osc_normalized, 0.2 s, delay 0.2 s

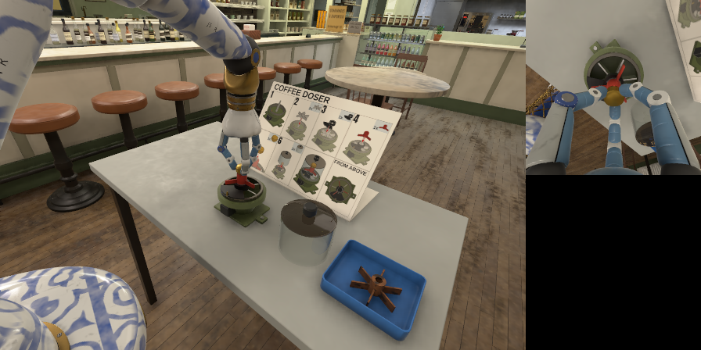R 535 178 956, 0 0 -100, 56 -83 0, 22, tips 0 -18 146, 19 7 146, -15 12 146. Base. Camera 220 -279 1280, 55 65 -53, 78 -62 4

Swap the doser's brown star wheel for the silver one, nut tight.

[0.000, 0.000, 0.000, 0.000, 0.000, 0.000, 0.61, 0.000, -0.013, -0.001, 0.017, 0.006, 0.003, -0.012, 0.009, 0.003, 0.000, 0.000, 0.000]
